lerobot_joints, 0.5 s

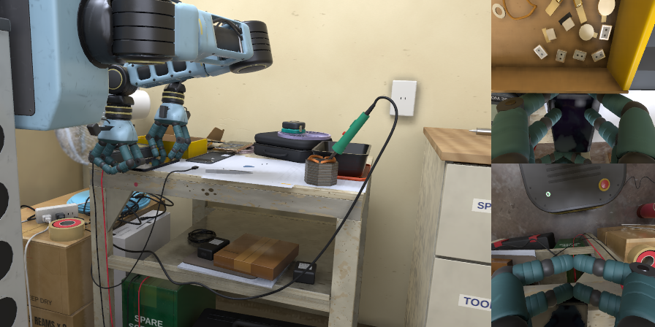R joints 91 27 -106 122 87 -75 12, 307 -38 609, -9 1 -100, 14 99 0, 0, tips 19 -6 109, 19 7 109, -19 6 108, -19 -7 109. L joints 86 -15 -98 38 -79 91 -45, 488 -83 639, -19 3 -98, -14 -99 0, 29, tips 19 23 131, 19 -22 131, -19 -23 130, -19 23 130. Torso joints 423. Base. Camera -550 -558 841, 95 24 -19, 25 -97 3
{"right_j1.pos": 90.5, "right_j2.pos": 27.0, "right_j3.pos": -106.2, "right_j4.pos": 121.8, "right_j5.pos": 86.7, "right_j6.pos": -75.0, "right_j7.pos": 12.5, "right_grip.pos": 0, "right_thumb_x.pos": 18.6, "right_thumb_y.pos": -6.2, "right_thumb_z.pos": 108.6, "right_index_x.pos": 18.6, "right_index_y.pos": 6.9, "right_index_z.pos": 108.6, "right_middle_x.pos": -18.6, "right_middle_y.pos": 6.5, "right_middle_z.pos": 108.4, "right_ring_x.pos": -18.6, "right_ring_y.pos": -6.6, "right_ring_z.pos": 108.5, "left_j1.pos": 86.3, "left_j2.pos": -15.2, "left_j3.pos": -97.7, "left_j4.pos": 38.1, "left_j5.pos": -79.0, "left_j6.pos": 90.7, "left_j7.pos": -44.8, "left_grip.pos": 26, "left_thumb_x.pos": 18.7, "left_thumb_y.pos": 22.9, "left_thumb_z.pos": 130.6, "left_index_x.pos": 18.6, "left_index_y.pos": -22.4, "left_index_z.pos": 130.6, "left_middle_x.pos": -18.6, "left_middle_y.pos": -23.0, "left_middle_z.pos": 130.5, "left_ring_x.pos": -18.6, "left_ring_y.pos": 23.0, "left_ring_z.pos": 130.5, "t1.pos": 422.6, "forward.pos": 0.0, "left.pos": 0.0, "turn_left.pos": 0.0}

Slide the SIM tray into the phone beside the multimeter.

{"right_j1.pos": 90.6, "right_j2.pos": 27.3, "right_j3.pos": -105.9, "right_j4.pos": 120.1, "right_j5.pos": 87.5, "right_j6.pos": -75.3, "right_j7.pos": 10.3, "right_grip.pos": 0, "right_thumb_x.pos": 18.6, "right_thumb_y.pos": -5.2, "right_thumb_z.pos": 107.8, "right_index_x.pos": 18.6, "right_index_y.pos": 5.6, "right_index_z.pos": 107.7, "right_middle_x.pos": -18.6, "right_middle_y.pos": 5.1, "right_middle_z.pos": 107.0, "right_ring_x.pos": -18.6, "right_ring_y.pos": -5.3, "right_ring_z.pos": 107.9, "left_j1.pos": 85.9, "left_j2.pos": -13.6, "left_j3.pos": -98.1, "left_j4.pos": 41.7, "left_j5.pos": -79.3, "left_j6.pos": 89.7, "left_j7.pos": -43.0, "left_grip.pos": 27, "left_thumb_x.pos": 18.7, "left_thumb_y.pos": 22.9, "left_thumb_z.pos": 131.6, "left_index_x.pos": 18.6, "left_index_y.pos": -24.0, "left_index_z.pos": 131.8, "left_middle_x.pos": -18.6, "left_middle_y.pos": -22.6, "left_middle_z.pos": 130.7, "left_ring_x.pos": -18.6, "left_ring_y.pos": 23.6, "left_ring_z.pos": 130.6, "t1.pos": 421.6, "forward.pos": -0.1, "left.pos": -0.3, "turn_left.pos": 0.0}
